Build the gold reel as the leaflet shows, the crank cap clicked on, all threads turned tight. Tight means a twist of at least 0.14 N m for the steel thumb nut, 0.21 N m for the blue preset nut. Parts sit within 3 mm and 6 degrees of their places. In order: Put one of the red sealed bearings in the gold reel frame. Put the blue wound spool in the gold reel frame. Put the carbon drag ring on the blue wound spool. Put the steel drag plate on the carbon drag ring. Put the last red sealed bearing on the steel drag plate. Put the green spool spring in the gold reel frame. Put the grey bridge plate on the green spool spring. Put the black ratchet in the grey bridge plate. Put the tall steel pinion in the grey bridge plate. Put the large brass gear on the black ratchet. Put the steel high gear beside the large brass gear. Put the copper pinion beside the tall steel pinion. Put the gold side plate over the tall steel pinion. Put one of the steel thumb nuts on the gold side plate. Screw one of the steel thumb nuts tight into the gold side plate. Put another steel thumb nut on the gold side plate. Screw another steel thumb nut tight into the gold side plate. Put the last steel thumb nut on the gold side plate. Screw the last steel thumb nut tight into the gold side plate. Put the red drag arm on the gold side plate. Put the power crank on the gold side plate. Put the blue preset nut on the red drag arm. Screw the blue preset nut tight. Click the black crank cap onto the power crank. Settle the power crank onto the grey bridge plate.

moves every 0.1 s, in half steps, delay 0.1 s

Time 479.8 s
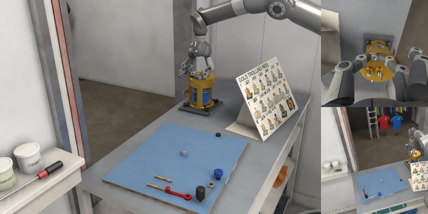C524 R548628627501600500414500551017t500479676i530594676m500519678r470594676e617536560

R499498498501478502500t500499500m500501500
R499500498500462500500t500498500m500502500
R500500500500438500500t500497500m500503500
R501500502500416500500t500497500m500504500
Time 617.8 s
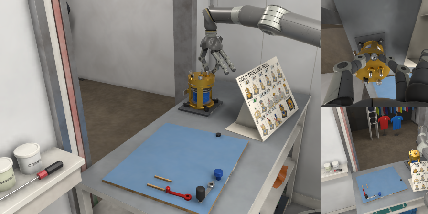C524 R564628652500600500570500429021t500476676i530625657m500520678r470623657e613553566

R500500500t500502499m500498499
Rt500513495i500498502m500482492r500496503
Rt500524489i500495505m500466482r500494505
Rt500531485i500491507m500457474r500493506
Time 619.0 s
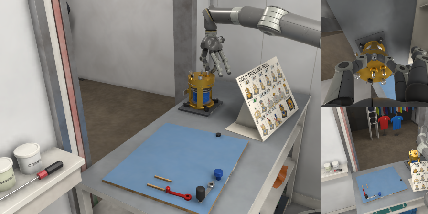C524 R564628652500600500557500418014t500480675i530605672m500517677r470605671e612554566

R500498500500526500500
R500498500501526502500
R500498500501526502500
R500498500500526500500
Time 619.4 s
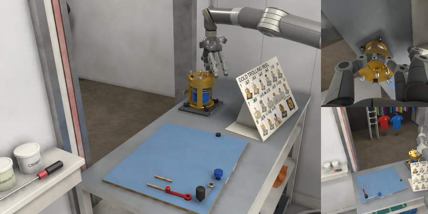C524 R564628652500600500541500409014t500480675i530598675m500517677r470599675e612555565

R500498500500526500500e495512496
R500498500500526500500
R500498500500524500500
R500498500500516500500
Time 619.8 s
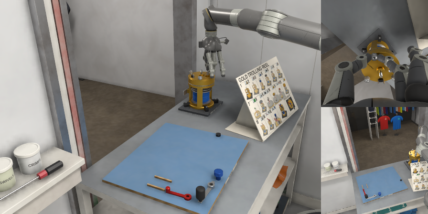C524 R564628652500600500523500403014t500480675i530598675m500517677r470598675e611557565

hold
hold
Rt500522490m500466482r500499500
R502498499501500502500t500508497m500488495
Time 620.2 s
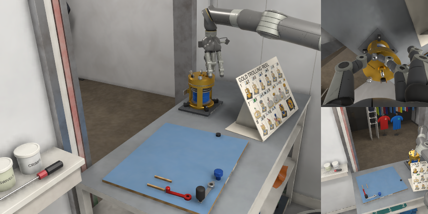C524 R564628652500600499516499401014t500480675i530598675m500517677r470598675e611557565

R502498499501494502500t500499500m500501500r500501500
R500498500502486499500t500498500m500502500r500501500
R500500500502460499500t500497500m500503500
R500500500500440500500
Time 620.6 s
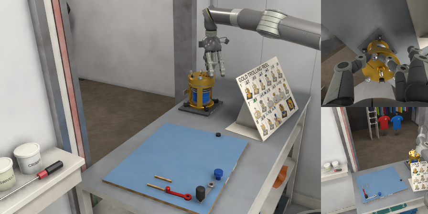C524 R564628652500600500526500404020t500477676i530598675m500520678r470599675e611557565

R502500499500456500500t500498500m500502500
Rm500501500
Ri500512493m500502500r500512493
Rt500499500i500516490r500515491
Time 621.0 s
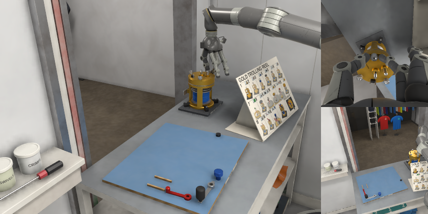C524 R564628652500600500550500414023t500475676i530598675m500522678r470599675e612555565

Rt500504500i500524483m500496500r500524483
hold
Rt500504500
Rt500499500m500499500
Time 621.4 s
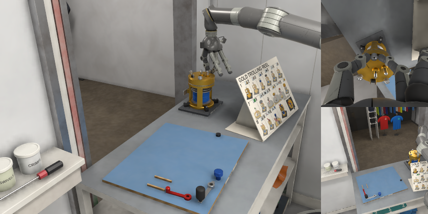C524 R564628652500600500550500413019t500477676i530623659m500520678r470622659e612555565

Rt500510496i500498501m500484494r500500499
Rt500522491i500494505m500468484r500496503
Rt500530485i500492506m500457474r500493506
R498498501500506500500i500492506m500459476r500493505
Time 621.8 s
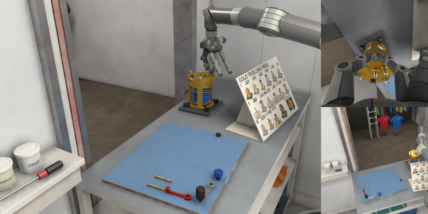C524 R564628652500600500550500413015t500479675i530620661m500517677r470617663e611555565

R498498501500512500500t500529486i500492506m500458476r500495504
R499498498500516500500i500492505r500495503
R499498498500518500500i500492505r500494504
R500498500500520500500i500492505r500495503
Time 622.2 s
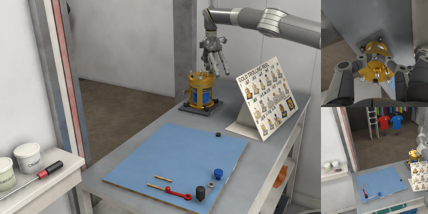C524 R564628652500600500541500409014t500480675i530610668m500517677r470610669e611555565

R500498500500520500500i500492505r500494504
R500498500500520500500i500492505r500495503
R500498500500520500500i500491504
R500498500501522502500
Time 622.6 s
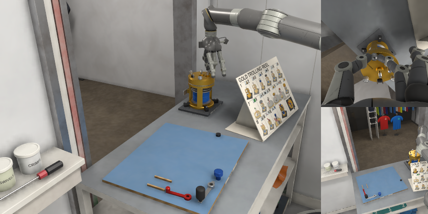C524 R564628652500600500527500404014t500480675i530600674m500517677r470604673e611556565

R500498500501520502500
R500498500500512500500i500499501r500498501
hold
hold
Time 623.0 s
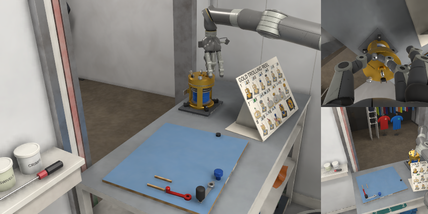C524 R564628652500600499516499401014t500480675i530595676m500517677r470602674e611557565

Rt500521490m500467483
Rt500508498m500488496
Rt500499500m500501500r500501500
R502498499t500498500m500502500
Rt500497500m500502500
Rt500497500m500503500r500499500
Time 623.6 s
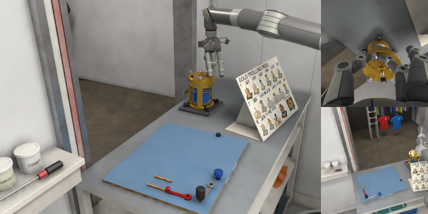C524 R564628652500600500516500401019t500477675i530595676m500520678r470603674e611557565

hold
Rt500498499
Rt500499500i500515492m500502500r500512492
Rt500498500i500522487m500503500r500515491
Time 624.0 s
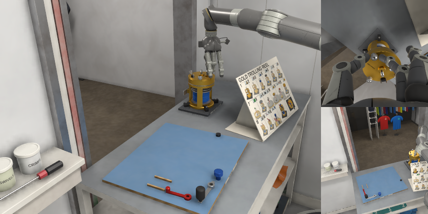C524 R564628652500600500516500401025t500474675i530595676m500523678r470602674e611557565

R500498500t500498501i500522486r500515490
R500490500i500515489r500513490
R500482500i500509493r500509493
R500478500i500505495r500505495
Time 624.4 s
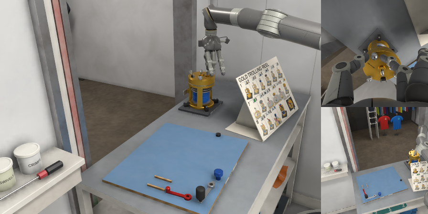C524 R564626652500600500516500401029t500473676i530620661m500525678r470620661e611556565

R500480500r500503497
Ri500502498
R500496500
hold
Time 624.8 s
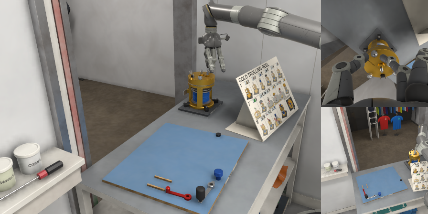C524 R564623652500600500516500401029t500472676i530621660m500525678r470624658e612555565

hold
Rt500499500
Rt500490503m500510503
Rt500469507m500530506
Rt500449504m500549504
Rt500446497m500548498
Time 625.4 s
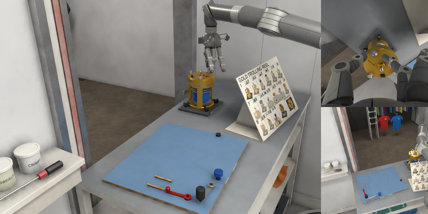C524 R564623652500600500516500401051t500462679i530623659m500537681r470624657e612555565

Rm500536494
Rt500480494
Rt500491496
Rt500496498
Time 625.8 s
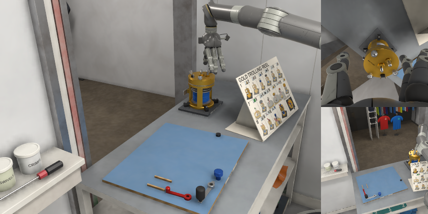C524 R564623652500600500516500401152t500411678i530623659m500588679r470624657e612555565

R500498500t500502499i500502498m500497500
R500488500t500511500m500489500
R500474496m500489500
R494464474500490500500t500510499m500490499
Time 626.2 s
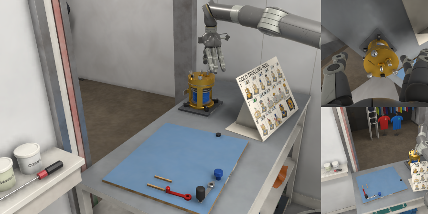C524 R564622652500600500516500401148t500413677i530622659m500585679r470624657e612554565

R484462446500480500500t500507499m500490499
R473486416500470500500t500507499m500489499
R468514396500462500500t500506500m500488500e465474395
R467528387501458497500t500507500m500488500
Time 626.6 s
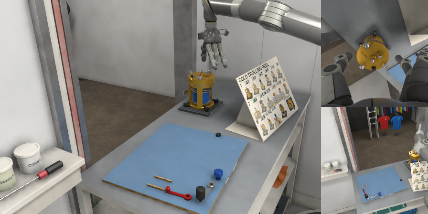C524 R561616641499600500530500404122t500424676i530622660m500570678r470624657e609547554

R466528385501456497500t500507500m500487500
R467528387499458498500t500508500m500488500
R468528388499458498500t500509500m500488500
R467528387499458498500t500509500m500488494
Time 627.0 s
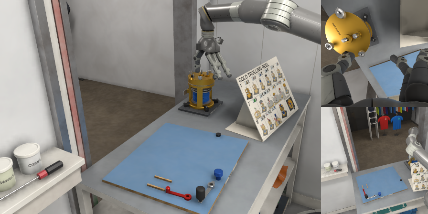C524 R554622616500600500559501419099t500432676i530622660m500555678r470624657e605542531

R467528387499458498500t500509500m500488489
R467528387500458500500t500510500m500487484
R468528388500458500500t500510500m500489488
R467528387499458498500t500510499m500489493e508498432
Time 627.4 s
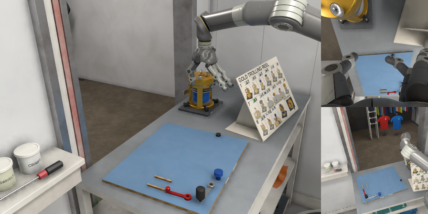C524 R547628591500600501582501443072t500442676i530622660m500538667r470624657e606538513

R465528388499458498500t500511493m500490498e509502437
R465530388498458501500t500512488e510500443
R467528387498458501500t500512484m500495500
R468528388500458500500t500512488m500495500
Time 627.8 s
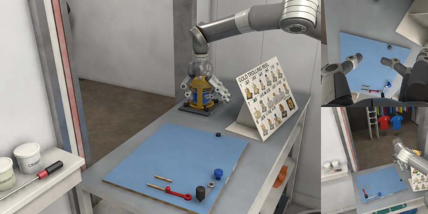C524 R540635565500600500596500472045t500456670i530622660m500525660r470624657e608538499

R468528388500458500500t500509493
R467528387500458500500t500507498
R465528388500458500500t500505500
R465528388498458501500t500505500
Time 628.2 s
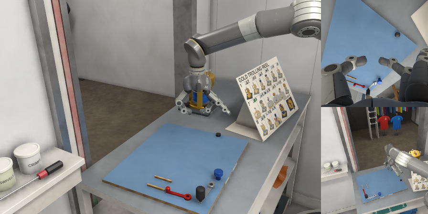C524 R534641540500600501600500505028t500469657i530622659m500521660r470624657e611539488

R467528387498458501500m500498499
R468528388500458500500t500506498i500500499m500491496r500496503
R468528388500458500500t500501500i500503497m500499500r500501500
R467528387498458501500t500505498i500501499m500494497r500497502e499536471
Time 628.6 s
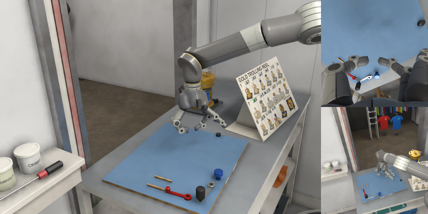C524 R527648515500600500593500537020t500474657i530621660m500518659r470623658e612543480

R468528388498458501500t500502501i500505496m500505502r500503498
R467528390500458500500
R465528388498458501500
R468530388498458501500i500504497
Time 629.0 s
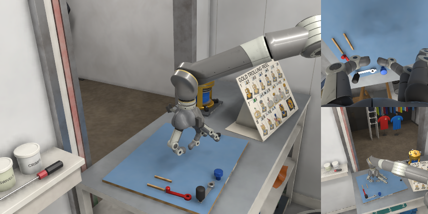C524 R520654490501600501576499565018t500477658i530622660m500518659r470625657e611552475

R469528390498458501500
R472524403498464501500
R474522422498470501500i500501499
R483522452498480501500
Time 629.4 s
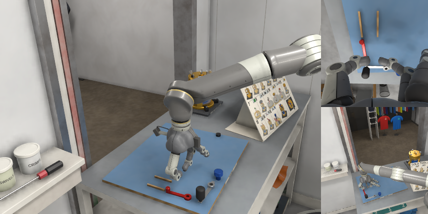C524 R514660466501600501552499585020t500477658i530624657m500520660r470625657e608566475

R493522476
R496514493497498502500
hold
hold
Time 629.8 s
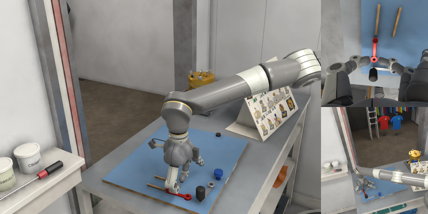C524 R512664459501600500544500590020t500477658i530625657m500520660r470625657e606575478

hold
hold
hold
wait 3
R503510501
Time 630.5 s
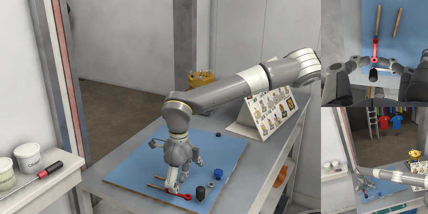C524 R511664459500600499544500590020t500477658i530625657m500520660r470625657e606574478

R503524501
R503536501
R500540500
R500534500
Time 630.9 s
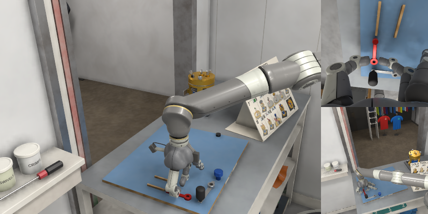C524 R512669459500600500544500590020t500477658i530625657m500520660r470625657e606577478

R500524500
R500510500
R501504502
hold
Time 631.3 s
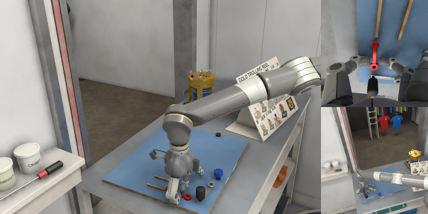C524 R512675459500600500544500590020t500477658i530625657m500520660r470625657e605581480

hold
Rt500504500m500496500
Rt500505500m500495500
Rt500505500
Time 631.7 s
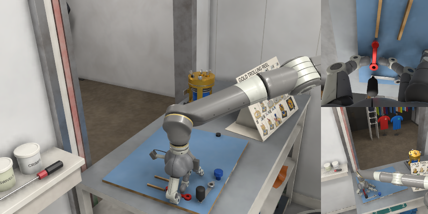C524 R512675459500600499544500590016t500479658i530625657m500518660r470625657e605581479

Rt500504500m500495500
Rt500504500m500495500
Rm500495500
Rt500504500m500495500
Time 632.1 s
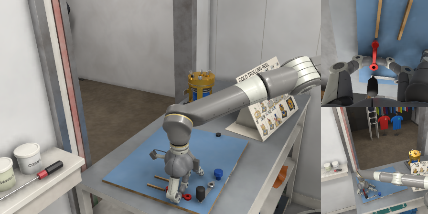C524 R512675459500600499544500590005t500483658i530625657m500512660r470625657e605581479

Rt500500499m500499499
R500500500t500501498i500497503m500496498r500498501
Rt500502498i500493506m500495497r500495504
Rt500504498i500493506m500494497r500493506
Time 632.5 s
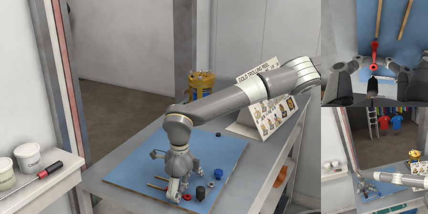C524 R512675459500600499544500590004t500483658i530624658m500511660r470622660e605581479

R500494500i500492506m500494497r500494505
R500486500t500505497i500492506m500493496r500494504
R500478500i500492506r500494504
R500472500i500492505r500496503
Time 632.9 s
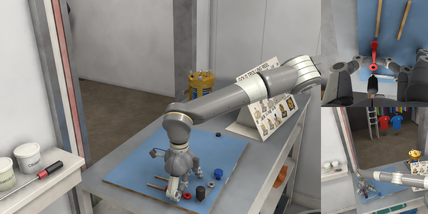C524 R512673459500600500544500590004t500484658i530614666m500511660r470612667e605580479

R500470500i500492505r500493505
R500476500i500492505r500494504
R503486501i500492505r500499501
hold
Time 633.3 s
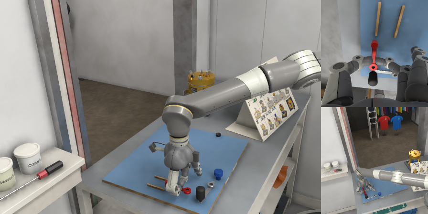C524 R512667459500600499544500590004t500484658i530604672m500511660r470605672e606576478

hold
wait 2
R500500500
R500498507
R501494518500498500500
